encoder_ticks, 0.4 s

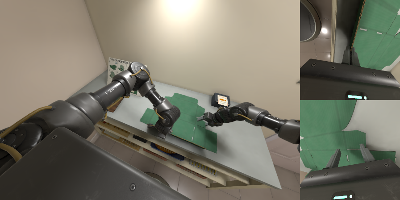R joints 78 25 -110 71 -40 4 -45, 633 -167 909, 19 34 -92, 7 -94 -34, 60. L joints 84 2 -124 110 -65 -35 107, 442 69 916, 33 0 -94, 94 0 33, 3. Torso joints 878. Base. Camera 122 32 1573, 61 28 -74, 42 -91 0
2937,2332,793,2851,1590,2088,1538,60,3007,2075,642,3294,1307,1652,3264,3,878,0,0,2048

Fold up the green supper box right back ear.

2926,2369,801,2809,1628,2173,1478,60,3004,2077,642,3291,1311,1654,3259,0,878,0,0,2048
